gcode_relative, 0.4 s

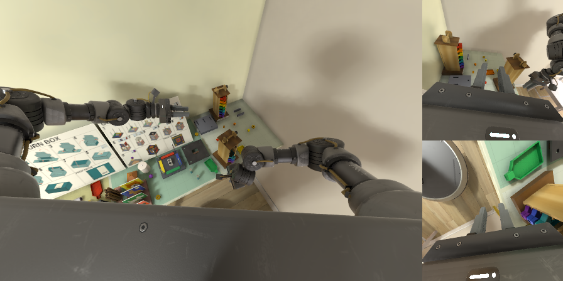R 360 -86 55, 24 14 -96, 90 34 28, 27. L 584 145 309, 27 -92 -28, -96 -28 1, 25. Base. Camera 119 3 798, 53 3 -85, 5 -100 0

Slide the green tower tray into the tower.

T1 G91 G1 X13.8 Y24.0 Z-1.2 A10.3 B5.4 C-26.5 S26.8
